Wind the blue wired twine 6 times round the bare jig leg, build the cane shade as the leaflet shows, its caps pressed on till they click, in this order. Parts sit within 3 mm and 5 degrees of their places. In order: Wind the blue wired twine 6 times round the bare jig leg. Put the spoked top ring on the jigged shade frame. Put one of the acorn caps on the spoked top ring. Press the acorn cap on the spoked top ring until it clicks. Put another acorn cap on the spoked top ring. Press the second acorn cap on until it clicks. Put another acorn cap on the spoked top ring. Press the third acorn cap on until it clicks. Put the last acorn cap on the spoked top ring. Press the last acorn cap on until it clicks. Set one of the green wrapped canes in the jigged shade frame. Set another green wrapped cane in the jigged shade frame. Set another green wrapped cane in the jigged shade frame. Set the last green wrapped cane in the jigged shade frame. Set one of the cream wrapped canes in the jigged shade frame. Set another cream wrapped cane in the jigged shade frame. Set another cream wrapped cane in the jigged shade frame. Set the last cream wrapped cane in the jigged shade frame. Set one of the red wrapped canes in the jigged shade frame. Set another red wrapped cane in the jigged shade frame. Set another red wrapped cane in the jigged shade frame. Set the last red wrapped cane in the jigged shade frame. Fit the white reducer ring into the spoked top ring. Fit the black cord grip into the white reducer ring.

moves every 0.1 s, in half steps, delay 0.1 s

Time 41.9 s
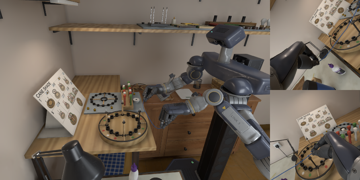C526 R518620451444542428417479552000t510542625i517548625m506545563r490543556l478541551e562653534 L535615386466593489593531480000t515460626i517450625m506455563r490457556l478458550e627618343

R506568496511518528500e546530515 L524566492512508473500
R498576495511516528500t506515496i502490496e539526515 L504570491512508475500
R491572495510514525500t506514496e527516512 L482562491510506478500
R488564493507510520500e516508504 L461546490509504482500
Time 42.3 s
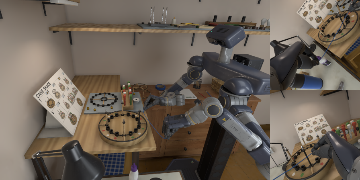C526 R517635450428534439430459559000t510542625i517549625m506545563r489543556l478541551e570658537 L537630384484599499596516476000t515460626i517450625m506455563r490457556l478458550e629624346

R484550496504508512500e506504500 L443526487506502489500
R486536497502504505500 L428506486502502494500
R486526497501502503500m500500501 L416490485
R485520499501502503500 L409482485501500498500
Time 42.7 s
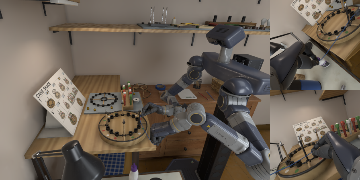C526 R513644448424531443436453560000t511542625i518549625m506545563r489543556l478541551e571659537 L521633380490599503596510475000t515460626i517450625m506455563r490457556l478458550e614621344

R491510501 L440484490
R497502501 L479490499
hold
hold
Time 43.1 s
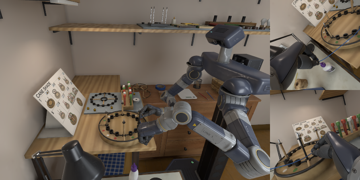C526 R512646448424531443436452560000t511542625i518549625m506545564r489543556l478541551e571659537 L513631379491600503596510475000t515460626i517450625m506455563r490457556l478458550e607618344

L502498501
L500500500
R499500504 Le503492497
R499500504
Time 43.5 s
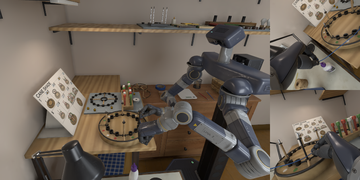C526 R512646448424531443436453560000t511542625i518549625m506545564r489543556l478541551e571659537 L513631379491600503596510475000t515460626i517450625m506455563r490457556l478458550e608617344

R499500504
hold
hold
hold
L468468511499500502500
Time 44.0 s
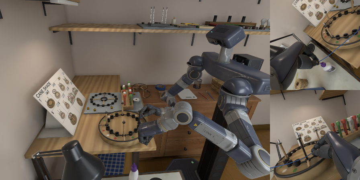C526 R511646448424531443436453560000t511542625i518549625m506545564r489543556l478541551e571659537 L513631379491600503596510475000t515460626i517450625m506455563r490457556l478458550e608617344

L434438522500500506500
L420432532500502506500
L421438541500500506500
L427438552502500507500e424448525
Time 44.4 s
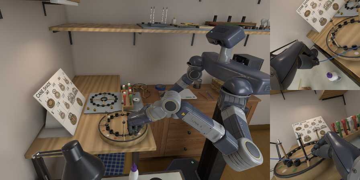C526 R511646448423531444436453561000t511542625i518549625m506545564r489543556l478541551e571659537 L497618385487599504596513475000t515460626i517450625m506455563r490457556l478458550e590607347

L435440559502500507500
L439446567502500507500
L438458573503500508500
L429486569505500508500
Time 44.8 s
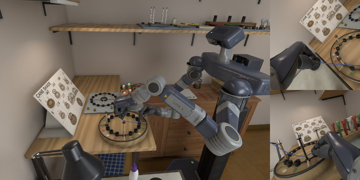C526 R511646448423531444436453561000t511542625i518549625m506545564r489543556l478541551e571659537 L482607400483598506595518475000t515460626i517450625m506455563r490457556l478458550e575598355

L421516562505500508500e440502550
L424538561506500507500e450508547
L429546563506500507500e453518551
L439544571504500506500e453524557
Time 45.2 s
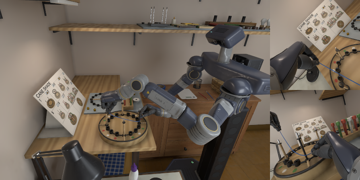C526 R511646448424531444436453561000t511542625i518549625m506545564r489543556l478541551e571659537 L464613414479597511594523476000t515459626i517449625m506455563r490457556l478458550e563600366

L452536582505500504500e457518558
L472512592507500505500e466502549
L489490598507500503500e472492547
L496496601507500503500e473496548
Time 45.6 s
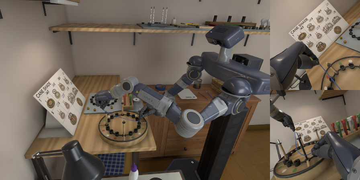C526 R511646448424531443436453561000t511542625i518549625m506545564r489543556l478541551e571659537 L457616433477596515594526477000t515459626i517449625m506455563r490457556l478458550e555600378

L499514600508500501500
L515502596507502498500
L536476593507502498500
L554456582506500500500e490476520
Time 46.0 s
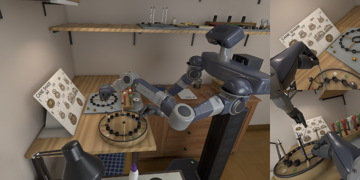C526 R511646448424531443436453561000t511542625i518549625m506545564r489543556l478541551e571659537 L460616455478595521594527477000t515459626i517449625m506455563r490457556l478458550e551600387

L567450572507500498500e496472509
L570464569508500497500
L569486573507500494500
L565512578505502493500
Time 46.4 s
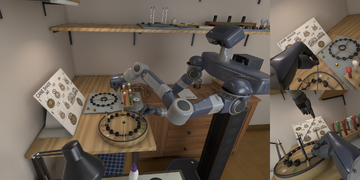C526 R511646448423531444436453561000t511542625i518549625m506545564r489543556l478541551e571659537 L475609471480594526594526479000t515459626i517449625m506455563r490457556l478458550e550596390

L562532579505502493500
L567544572505500493500e493518525
L574542560503500493500e495514519
L587518541503502493500e498502506
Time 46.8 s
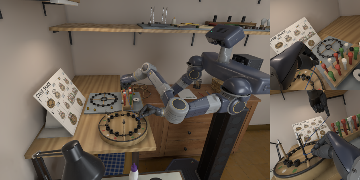C526 R511646448424531443436453561000t511542625i518549625m506545564r489543556l478541551e571659537 L489617487484594529595522479000t515459626i517449625m506455563r490457556l478458550e548599395

Re497498501 L598492524503502493500
L601474504501500492500
L600466489499500491500
L602474479499502491500
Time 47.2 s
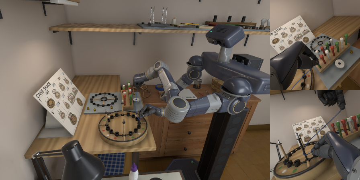C526 R511646448424531443436453561000t511542625i518549625m506545564r489543556l478541551e571659537 L511613489490595530596517479000t515459626i517449625m506455563r490457556l478458550e548596393

L602484472497502490500
L603494464495502490500e508490478
L600502456495502490500e512492468
L595514452495502492500e514496469
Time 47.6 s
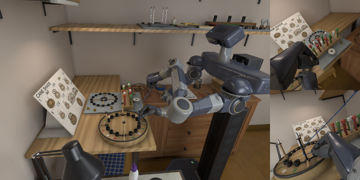C526 R511646448424531443436453561000t511542625i518549625m506545564r489543556l478541551e571659537 L534612481496596529597511478000t515459626i517449625m506455563r490457556l478458550e550594388

L591526451492500493500
L584530442492500493500
L571524431492502493500e528508449
L550494418493502495500e547482421
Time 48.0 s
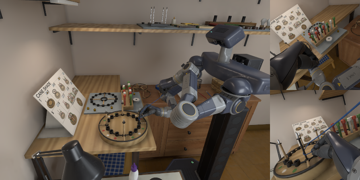C526 R511646449424531443436453560000t511542625i518549625m506545564r489543556l478541551e571659537 L551618468500597524597505478000t515459626i517449625m506455563r490457556l478458550e554596379

L533468408493502497500e562476410
L522466401491502496500e580482402
L515478399490502498500e594500405
L515502399492502499500e614522408
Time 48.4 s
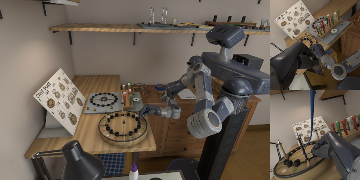C526 R511646448424531443436453560000t511542625i518549625m506545564r489543556l478541551e571659537 L556613446501598519597503477000t515459626i517449625m506455563r490457556l478458550e571593359

L518526400492500499500e618556420
L513542404491500501500e614590442
L504550410493502502500e619610463
L493554412493500502500e620614483
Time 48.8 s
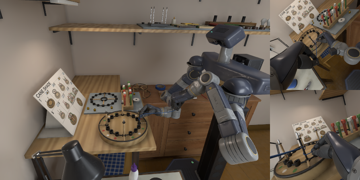C526 R511646448424531443436452560000t511542625i518549625m506545564r489543556l478541551e571659537 L558621424501599514597503476000t515459625i517449625m506455563r490457556l478458550e598611345

L484552419495500502500e607600506
L489530451495500502500
hold
L499500502
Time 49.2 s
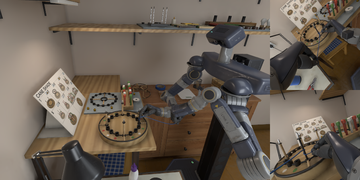C526 R511646448424531443436452560000t511542625i518549625m506545564r489543556l478541551e571659537 L556628413499599511597503476000t515459625i517449626m506455563r490457556l478458550e613625346

hold
hold
L504498501
hold
L501498503
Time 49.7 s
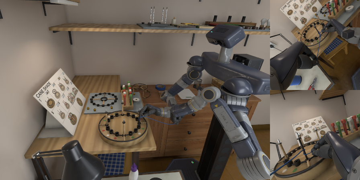C526 R511646448424531443436452560000t511542625i518549625m506545564r489543556l478541551e571659537 L556628413499599511597503476000t515459625i517449626m506455563r490457556l478458550e612624346

hold
hold
hold
L480522467499500502500
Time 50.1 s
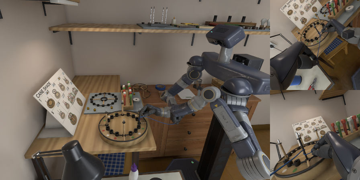C526 R511646448424531443436453560000t511542625i518549625m506545564r489543556l478541551e571659537 L555628413499599511597503476000t515459625i517449625m506455563r490457556l478458550e612624346

L458546435497500503500
L445546426496500505500
L432534430495500507500
L419520437495500507500e489502502
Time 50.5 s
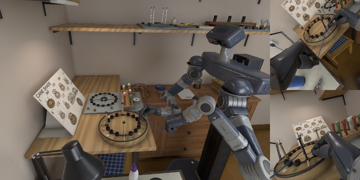C526 R511646448423531444436452561000t511542625i518549625m506545564r489543556l478541551e571659537 L543637398496600509597506476000t515459625i517449625m506455563r490457556l478458550e620635351

L409504446495500507500
L405486458497500507500
L402470470497500507500
L405456486497500507500e424452491
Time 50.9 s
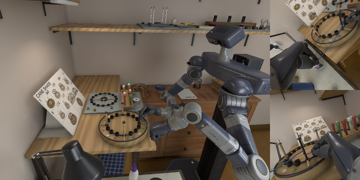C526 R511646448423531444436452561000t511542625i518549625m506545564r489543556l478541551e571659537 L522636388493599507597509475000t515459625i517449625m506455563r490457556l478458550e609630349

L408444500499500508500e420446496
L410438511e418446503
L412438524502500507500e417446511
L417440539502500507500e420448519
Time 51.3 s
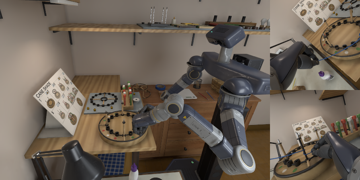C526 R511646448423531444436452561000t511542625i518549625m506545564r489543556l478541551e571659537 L502623390489599508596512475000t515459625i517449625m506455563r490457556l478458550e591618349

L423442550502500507500e421450528
L428446561502498507500e425454536
L432456568503498508500e431462540
L428482567504500506500e436474546
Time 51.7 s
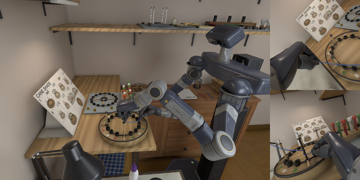C526 R511646448423531444436453561000t511542625i518549625m506545564r489543556l478541551e571659537 L485612403485598510596517476000t515459625i517449625m506455563r490457556l478458550e574608357

L422514565505500504500
L426536566505500504500
L433544569
L449536579503500503500
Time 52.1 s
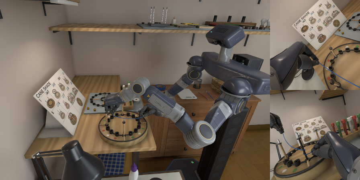C526 R511646448424531444436453561000t511542625i518549625m506545564r489543556l478541551e571659537 L468618418484598513595519476000t515459626i517449625m506455563r490457556l478458550e562608369

L463522593505500504500e461498554
L480508599506500502500
L494496602504500501500
L508492603504500501500
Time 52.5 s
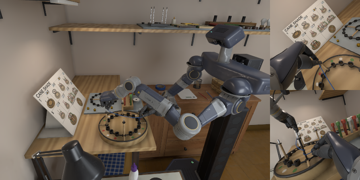C526 R511646448424531443436453561000t511542625i518549625m506545564r489543556l478541551e571659537 L463621439483597517595520476000t515459626i517449625m506455563r490457556l478458550e554607381

L519490601504500500500
L538474591505500498500e484480532
L555460581
L565466576503500499500
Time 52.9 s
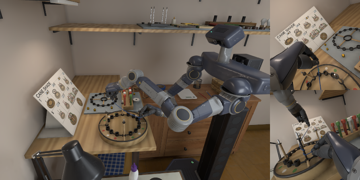C526 R511646448424531443436453561000t511542625i518549625m506545564r489543556l478541551e571659537 L470616459484597519595520477000t515459625i517449625m506455563r490457556l478458550e551603388

L567486577503500497500
L567510579501500496500
L567532577501500496500e492510527
L571546567501500496500e496520522
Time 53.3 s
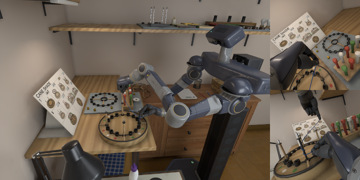C526 R511646448424531443436453561000t511542625i518549625m506545564r489543556l478541551e571659537 L485617476486597521596519478000t514459625i517449625m506455563r490457556l478458550e549604394

L577546557501500496500e498524516
L588526539501500496500e499514508
L597504521500502496500e500504500
L601484504e501494498
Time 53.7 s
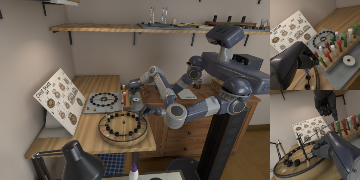C526 R511646448424531443436453561000t511542625i518549625m506545564r489543556l478541551e571659537 L504624485489597522596516478000t514459625i517449625m506455563r490457556l478458550e548607395

L602472489498500495500e501488492
L602470474e503484486
L600476463497500497500e505486474
L599494454497502497500e510496467
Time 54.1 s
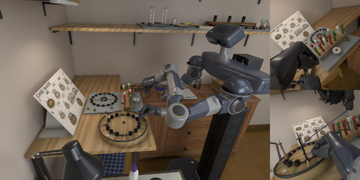C526 R511646448424531443436453561000t511542625i518549625m506545564r489543556l478541551e571659537 L526619480490597521596514478000t514459625i517449625m506455563r490457556l478458550e549604392

L594508448497502497500
L586512436497500497500e521498450
L575506426495500496500e530476426
L556484414e548454407
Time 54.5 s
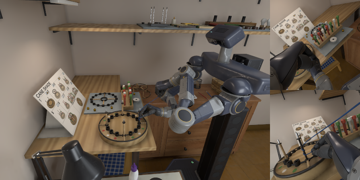C526 R511646448424531443436453560000t511542625i518549625m506545564r489543556l478541551e571659537 L545621467492598520597513477000t514459625i517449625m506455563r490457556l478458550e554603381

L535464406496500499500e565452396
L525466400e586478396
L517480397496502499500e597522402
L515506397496502499500
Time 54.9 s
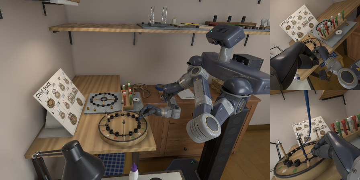C526 R511646448424531443436453561000t511542625i518549625m506545564r489543556l478541551e571659537 L550615445492598518597512477000t514459625i517449625m506455563r490457556l478458550e571599358

L514528407
L510522446497500501500
L506506485
hold
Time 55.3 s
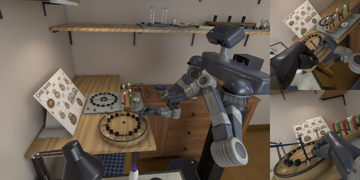C526 R511646448423531444436452560000t511542625i518549625m506545564r489543556l478541551e571659537 L552619431491598517596512477000t514459625i517449626m506455563r490457556l478458550e587612350

hold
hold
hold
L503500499
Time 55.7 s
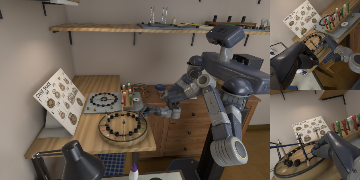C526 R511646448424531443436453561000t511542625i518549625m506545564r489543556l478541551e571659537 L552619432492598516596512477000t514459625i517449626m506455563r490457556l478458550e586612350

L500500500
hold
L502498501
hold
hold
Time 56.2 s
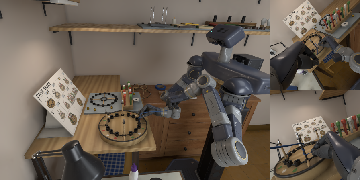C526 R511646448424531443436453561000t511542625i518549625m506545564r489543556l478541551e571659537 L552619431492598516596512477000t514459625i517449626m506455563r490457556l478458550e587612350

L499522463
L492546424
L481554409e627606503
L469552413499500502500e606584519
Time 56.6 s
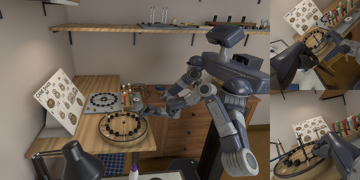C526 R511646448424531443436452560000t511542625i518549625m506545564r489543556l478541551e571659537 L549627418492598516597512477000t514459625i517449626m506455563r490457556l478458550e606629349

L452546422e568560524
L439538430e532536518
L423522437497500503500e496510505
L412506443e467488496
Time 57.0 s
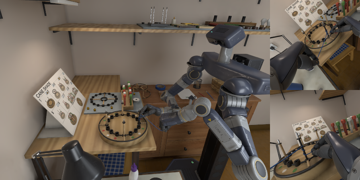C526 R511646448424531443436453560000t511542625i518549625m506545564r489543556l478541551e571659537 L535636402491598516596513476000t514459625i517449626m506455563r490457556l478458550e615638352

L406492456499498502500e446472490
L402482472e433464490
L400468488499500502500e419452493
L403452502e413444499
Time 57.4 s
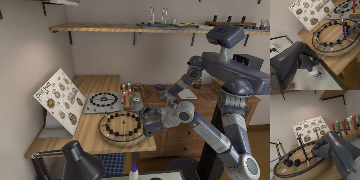C526 R511646448423531444436452561000t511542625i518549625m506545564r489543556l478541551e571659537 L514633395491598517596513476000t515459625i517449626m506455563r490457556l478458550e601630351

L408442519e410440507
L413440533501498503500e411438516
L418442548e414440525
L422450560e416446537
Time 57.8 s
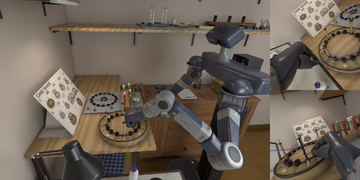C526 R511646448423531444436452561000t511542625i518549625m506545564r489543556l478541551e571659537 L494621400491598517596513477000t515459625i517449626m506455563r490457556l478458550e582617354

L421472567e420460547
L423498569500500500500e432474551
L430520572e438488556
L437532577e447494555
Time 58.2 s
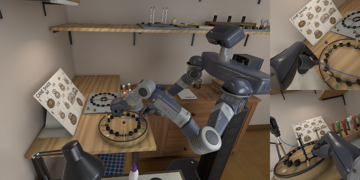C526 R511646448423531444436453561000t511542625i518549625m506545564r489543556l478541551e571659537 L477620415492598517596512477000t514459625i517449626m506455563r490457556l478458550e566610365

L452524589
L467512599
L482508604498500499500
L497508606
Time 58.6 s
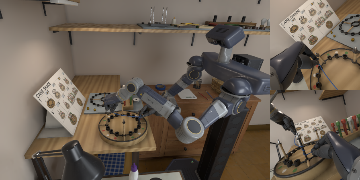C526 R511646448423531444436453561000t511542625i518549625m506545564r489543556l478541551e571659537 L469624436493598517597511476000t514459625i517449626m506455563r490457556l478458550e556608378

L515490602e471482549
L535470594497500501500e480472535
L551464586e484474530
L563470583497500501500e487482529
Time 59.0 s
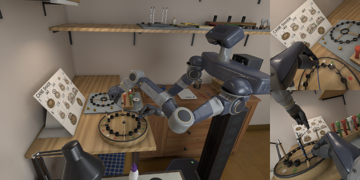C526 R511646448424531443436453561000t511542625i518549625m506545564r489543556l478541551e571659537 L475620457492599515597511476000t514459625i517449626m506455563r490457556l478458550e551604387

L568492581497500501500e487490529
L570516575497500501500
L573534566497500501500
L581544558
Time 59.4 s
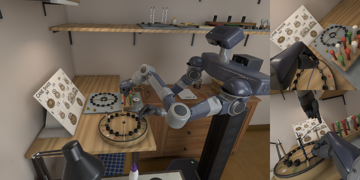C526 R511646448424531443436453561000t511542625i518549625m506545564r489543556l478541551e570660537 L490623473491599513596512476000t514459625i517449626m506455563r490457556l478458550e549604392

L591536541499500502500e502522507
L600518525499500504500e503508497
L603494505e503498493
L603478488499500502500e504492484
